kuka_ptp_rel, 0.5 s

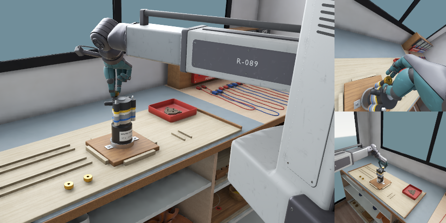R joints -37 89 148 -34 -74 67, 659 339 202, -1 -2 -100, 91 -43 0, 26, tips 15 27 122, 24 67 123, 6 68 123, -8 29 64, -17 31 56. Torso joints 710. Base. Camera -399 533 572, 87 -31 -38, -32 -95 3

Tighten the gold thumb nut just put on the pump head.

PTP_REL {A1 10.86, A2 -0.07, A3 -26.0, A4 44.95, A5 15.54, A6 -83.48}
GRIP(27.2)
SET_index({index_x 0.0, index_y 2.0, index_z 0.0})
SET_ring({ring_x -0.7, ring_y 1.0, ring_z 11.4})
SET_little({little_x -1.2, little_y 0.3, little_z 11.7})
